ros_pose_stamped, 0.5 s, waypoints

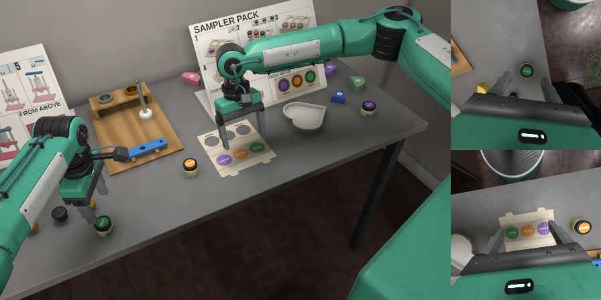R 608 -114 88, -25 6 -97, 25 97 -1, 96. L 665 276 100, 0 0 -100, -73 68 0, 68. Camera 109 334 716, 56 -43 -71, -65 -76 -5
right_pose: {position: {x: 0.6084, y: -0.1145, z: 0.0884}, orientation: {x: -0.125, y: -0.984, z: -0.013, w: 0.127}}
right_gripper: {position: 0.0960}
left_pose: {position: {x: 0.6646, y: 0.2764, z: 0.1004}, orientation: {x: -0.400, y: 0.917, z: 0.000, w: 0.000}}
left_gripper: {position: 0.0682}

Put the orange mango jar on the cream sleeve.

right_pose: {position: {x: 0.6125, y: -0.1116, z: 0.0841}, orientation: {x: -0.130, y: -0.983, z: -0.014, w: 0.129}}
left_pose: {position: {x: 0.6678, y: 0.2928, z: 0.0816}, orientation: {x: -0.441, y: 0.898, z: -0.002, w: 0.001}}
